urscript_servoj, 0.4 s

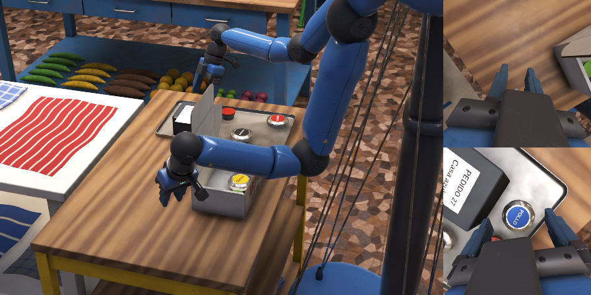R joints 18 28 63 18 -83 -66, 629 -323 78, 23 25 -94, 73 -68 0, 94. L joints 31 6 104 24 -101 -64, 486 354 138, 32 -27 -91, -64 -77 0, 32. Torso joints 736. Base. Camera -80 1681 1184, 26 -81 -53, -95 -30 -1
servoj([0.3172, 0.4951, 1.0998, 0.3193, -1.4516, -1.1534]) # right
rq_move(0) # right
servoj([0.5399, 0.1130, 1.8174, 0.4198, -1.7608, -1.1220]) # left
rq_move(168) # left
set_torso([0.736])
set_base([0.000, 0.000, 0.0000])

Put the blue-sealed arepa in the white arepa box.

servoj([0.3143, 0.4937, 1.0841, 0.3178, -1.4311, -1.1544]) # right
set_base([0.000, 0.000, 0.0001])
